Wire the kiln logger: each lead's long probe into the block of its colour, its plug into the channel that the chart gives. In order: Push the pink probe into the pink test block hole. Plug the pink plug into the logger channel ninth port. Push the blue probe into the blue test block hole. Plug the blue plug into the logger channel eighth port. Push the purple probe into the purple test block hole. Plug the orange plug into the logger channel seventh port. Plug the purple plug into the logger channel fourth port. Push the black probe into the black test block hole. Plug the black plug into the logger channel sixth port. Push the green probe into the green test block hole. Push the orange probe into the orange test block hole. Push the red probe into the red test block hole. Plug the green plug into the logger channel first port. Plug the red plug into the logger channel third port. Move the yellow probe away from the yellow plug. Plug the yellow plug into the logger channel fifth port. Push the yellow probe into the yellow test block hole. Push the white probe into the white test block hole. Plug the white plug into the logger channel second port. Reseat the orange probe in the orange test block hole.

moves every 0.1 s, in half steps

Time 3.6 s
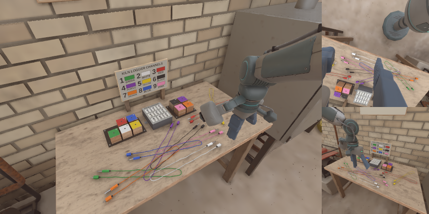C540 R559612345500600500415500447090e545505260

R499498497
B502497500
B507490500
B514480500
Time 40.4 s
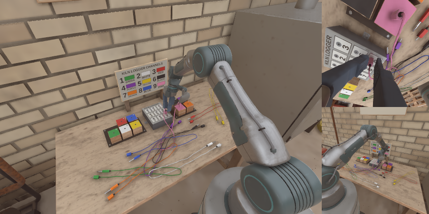C540 R504667446483596478567495426019e540556383

R495414482496512502500
R486428471492528503500
R481454463486544507500
R478472459482554507500
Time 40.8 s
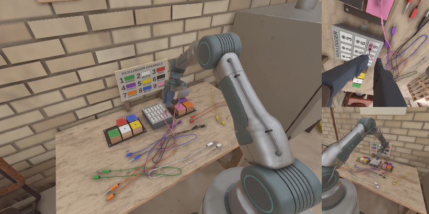C540 R502656442476594477552492415019e542546378

R477476460478556505527
R476480457475556506500
R476482455473554505535
R476482453472552504500
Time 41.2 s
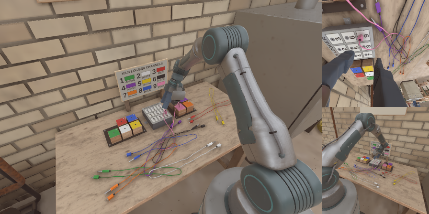C540 R497651432461588474511476404054e544540374

R476484454471552504500
R475486453470552503500
R477488456468552502500
R475488456465550500500
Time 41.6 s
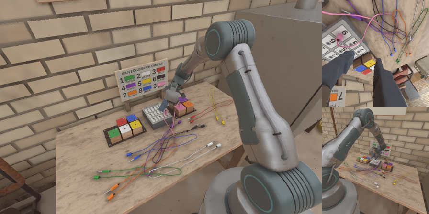C540 R492649424449582472476456414054e545536371

R477490457465548500500
R477492455465548499500
R477492456465548498500
R476492456463548498500
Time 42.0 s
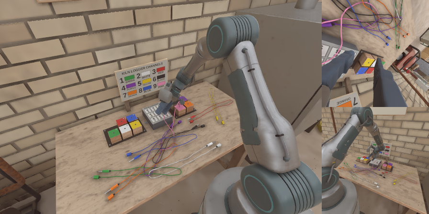C540 R487648415440575472449437441054e545533368

R478494456463546498500
R479496457462546497500
R479494457462544498500
R477496457460544497500
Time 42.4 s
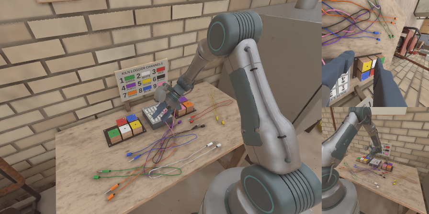C540 R483647408433569473436428474054e545530365

R478498457460544495500
R478500458459542496500
R480500458459542494500
R480502458457542494500
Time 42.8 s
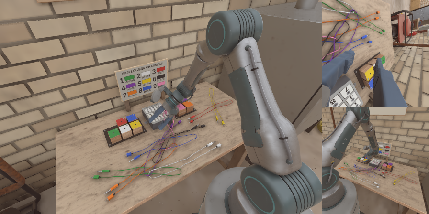C540 R478648399427564475432429517054e544528363

R480502456456540493500
R479504456457540492500
R478506458457540491500
R479508458456540493500
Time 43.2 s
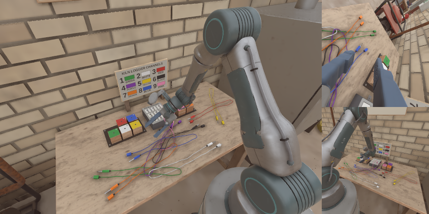C540 R473649390423560478441448561054e541527361

R481510458456538493500
R484512462457536491500
R485514466457534491500
R485516469463530490500
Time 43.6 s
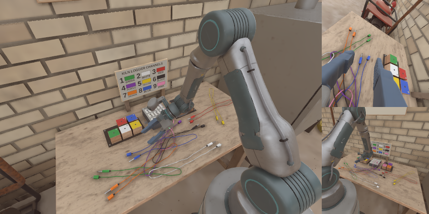C540 R470652383422558479456471585054e538528360

R488520472469524491500
R490524475478516494500
R493528481487510496500
R497520487494504498500
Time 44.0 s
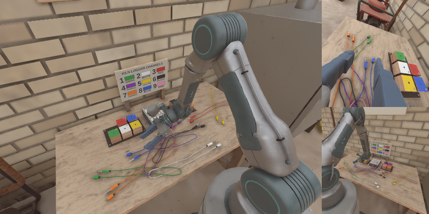C540 R467657379422559480467488594054e534530361

R500512493
hold
hold
hold
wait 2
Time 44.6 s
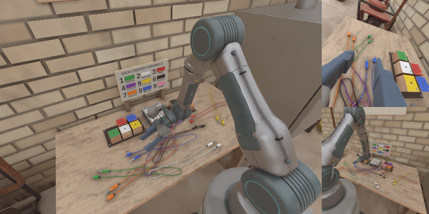C540 R467659378422559479467490594054e533531362

R498502496500498503488
R493510495499494504500
R486524492497490508500
R478534489494486511500
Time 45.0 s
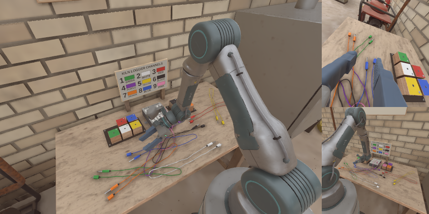C540 R466660378421557477465489593048e532535365

R473544486493482515500
R471548485491480516500
R470552485492480517500
R471548485493482517500
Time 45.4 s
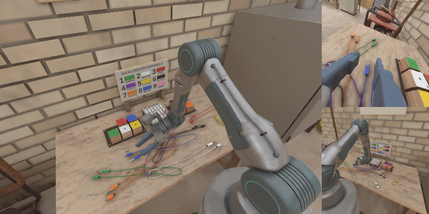C540 R460670375420548463454490588042e525551374

R476540485495484514500
R481530488494488510500
R488520492497492508500
R494510496
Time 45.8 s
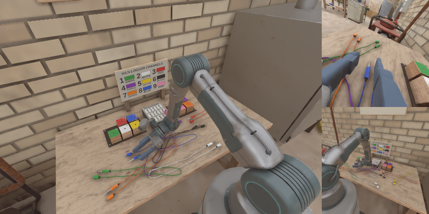C540 R455679373421538453445489583042e521563378

R499502496
R500498498500500500500
hold
hold
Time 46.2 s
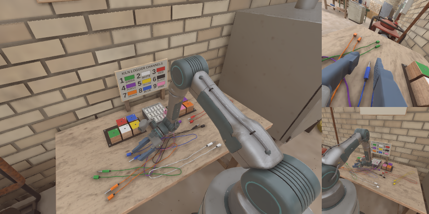C540 R455679373421538452445489583042e520564378

hold
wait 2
R502506500500500500479
R502518500
R502530500500498500500
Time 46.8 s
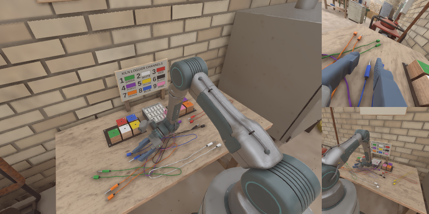C540 R455682373421538452445489583036e520566379

R501534498
R501526498
R501516498500500500495
R501508498
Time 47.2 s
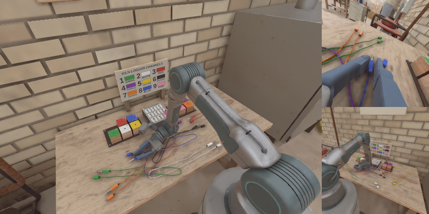C540 R455687373421537451444489582016e519571381

R501506498
hold
hold
hold
R502504500502500500485
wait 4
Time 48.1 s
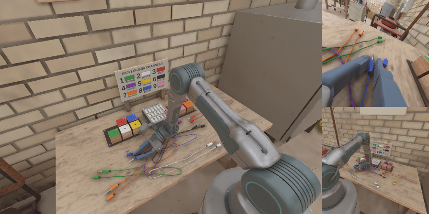C540 R455687373421537451444490582015e519572381

hold
hold
R500502500
hold
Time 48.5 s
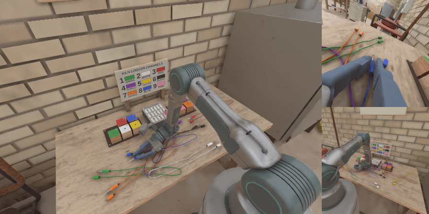C540 R455687373421537451444489582012e519572381

hold
R500498500
R500494500
R499484506502498500500
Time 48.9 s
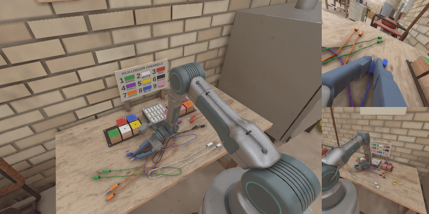C540 R455687373421538451444489582010e519572381

R498474511502494500500
R498466517505488495500
R497464523508480490500
R493462531511474485500
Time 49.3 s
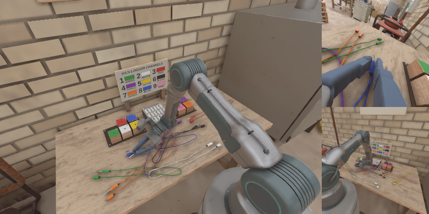C540 R454682377427542446437489577010e520567379

R492460536515472481500
R491460541519472474500
R491460547523474471500
R491462552528476465500
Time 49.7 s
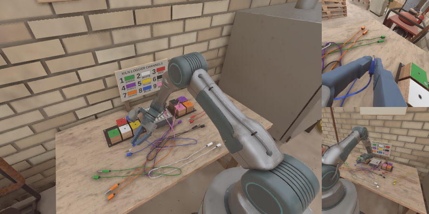C540 R452674385447560440422492562010e518560375

R490462556531478464500
R490464558535482463500
R490466560539488463500
R491468561541492463500
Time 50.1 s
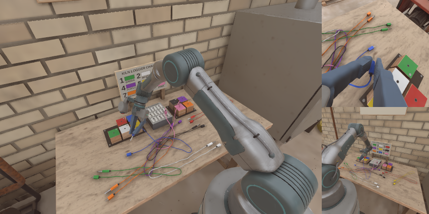C540 R450667398473583452413501550010e513555368

R488468563543496463500
R488470565546500464500
R488472568548502466500
R488474568549504469500
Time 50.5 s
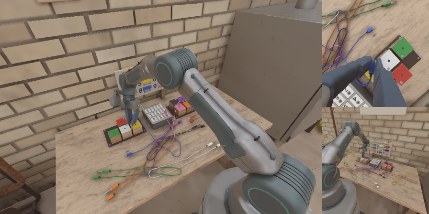C540 R447661412497598480414508551010e507553362

R487476570549506473500
R485480569551508476500
R485484568551510479500
R485492563548510485500
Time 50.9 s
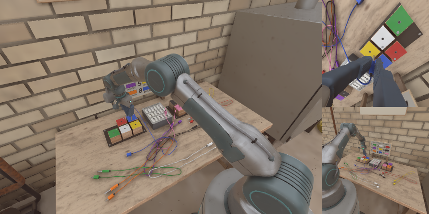C540 R444657425512599510418504557010e500556357

R486500556539508490500
R489510545528504494500
R490516533
R496514518504500499500
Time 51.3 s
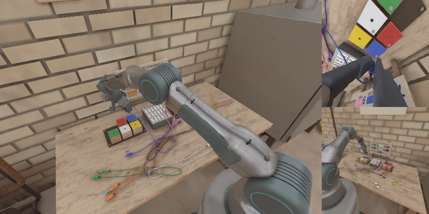C540 R440658437520592533421495561010e495563357

R502510509
hold
hold
hold
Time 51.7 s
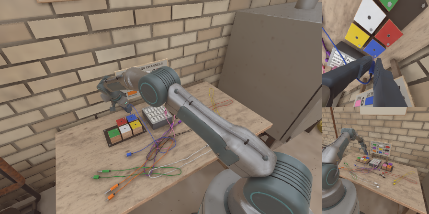C540 R440659438520592533421495561010e495565358

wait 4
R506496501
hold
hold
R503498498
hold
R503498498
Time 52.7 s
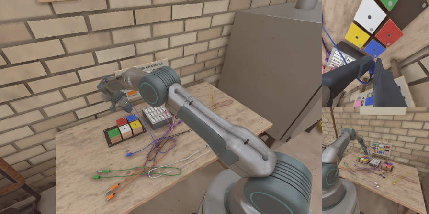C540 R440659438520592533421495561010e495565358

R505506496
R504516495
R504522495
R503520498
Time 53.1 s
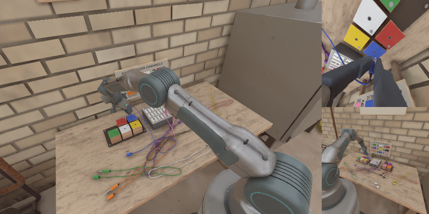C540 R440663438520592533421495561010e495567358

R503516498
R503514500
R503514500
R504516499
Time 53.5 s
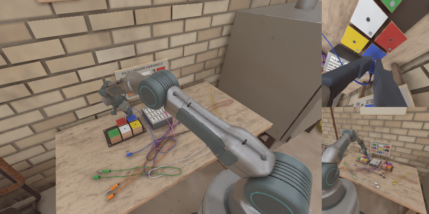C540 R440666438520592533421495561010e494569359

R503516498
R503512498500500500510
R502506499500500500506
hold
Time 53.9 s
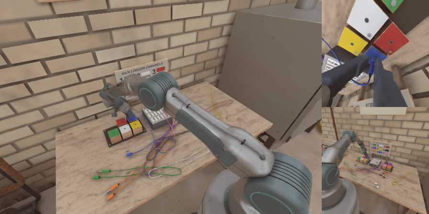C540 R440670438520592533421495561020e493571359

R504498499
R504496499498500501500
R506490501487500510500
R507486502476500518500
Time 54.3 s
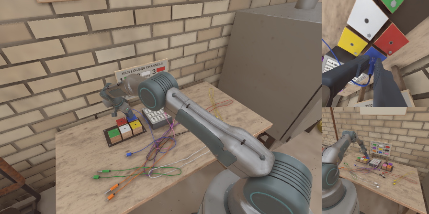C540 R440670437518594530421495561016e494570360

R509480506471498525500
R508480504469498526500
R505480504470498523500
R504484502474498519500
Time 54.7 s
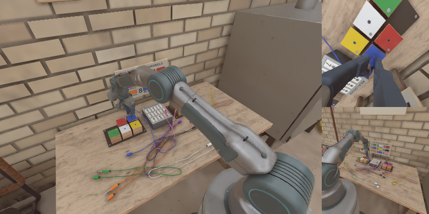C540 R441666439502599510421495561016e501569366

R503490500484498512500
hold
hold
R503498498500502500484
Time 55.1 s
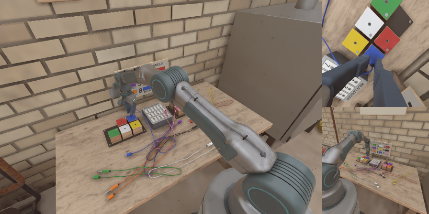C540 R441665439497600503421495561016e503570368

R503498498
hold
hold
hold
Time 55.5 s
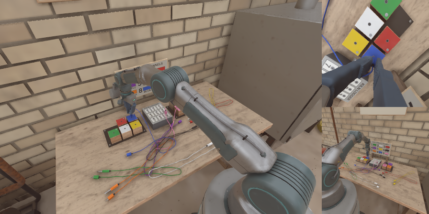C540 R441665439497600503421496561009e503570368

hold
R505500496
R506508495
R508518494
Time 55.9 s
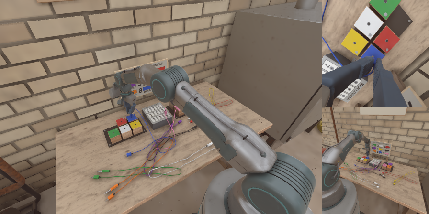C540 R441666439496600504421494561007e503570368

R508526494
R508530491
R511538492
R511540492
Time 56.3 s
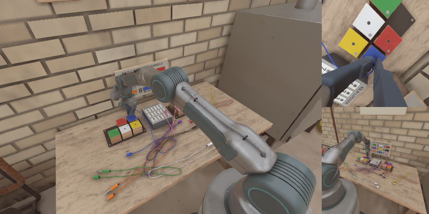C540 R441670439495600505421493561007e503571369

R511536492
R511542492
hold
hold
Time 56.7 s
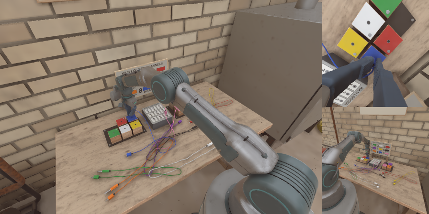C540 R441670439495600505421493561007e503572369

R510522493
R506506495495500496512
R505502496
hold
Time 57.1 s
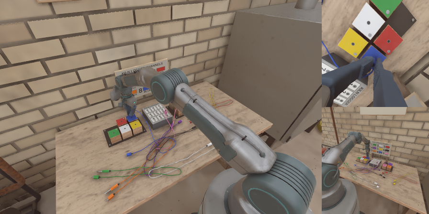C540 R441670439496600504421495561007e503572369

R506502495
hold
R505490496
R503482498
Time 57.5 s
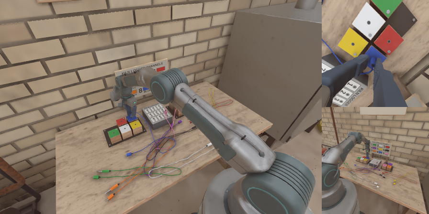C540 R441670439497600503421495561019e503572369

R502464499
R502446499
R501428492500498503500
R502420479495496506500
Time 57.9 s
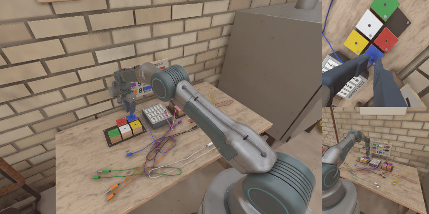C540 R441663439497600503421495561019e504567368

R503438458480494517500
R505468439467492526500
R505496428460490533500
R505506422459492535523
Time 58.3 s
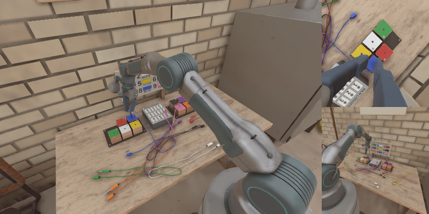C540 R441652430483598488419494558019e510557367

R505512419459496536500
R504516418461500536500
R504520421461504537500
R504522422463506537500
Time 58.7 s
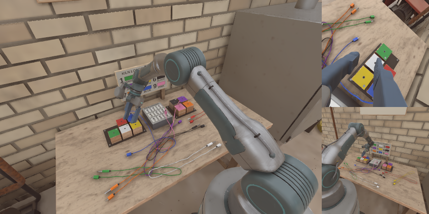C540 R441656411458581460420489560042e515554370

R505526425465510537500
R504528424468516534500
R504530425471520532500
R505532428473522528500
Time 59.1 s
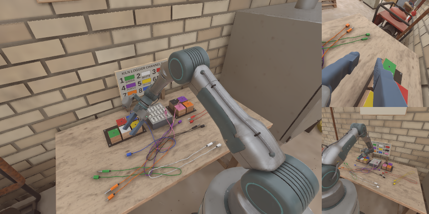C540 R442662396436558450431484570042e519555372

R505538429476524525500
R506542431480526521500
R507542440484526514500
R504540451488524508500
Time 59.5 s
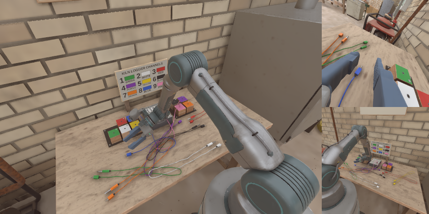C540 R443670383420541456447486584042e518559374

R504536463493516504500
R503528476496508501500
R503516489498502501500
R503510495
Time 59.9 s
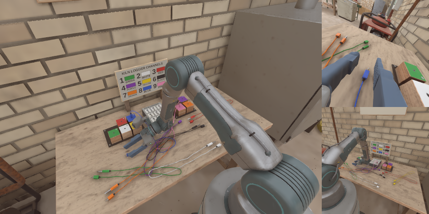C540 R443677377416537461454489588042e516563375

hold
hold
hold
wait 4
R499498498
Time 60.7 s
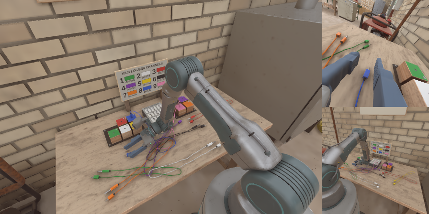C540 R443677377416537461454489588042e515564375

hold
R499498498
hold
hold
R502500499500504500479
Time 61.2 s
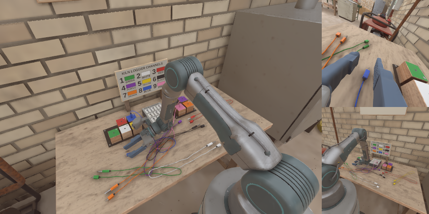C540 R443678377416537461454489588042e515564375

R504506501500510500500
R504518501500518500500
R505528502500520500500
R504534500500514500500
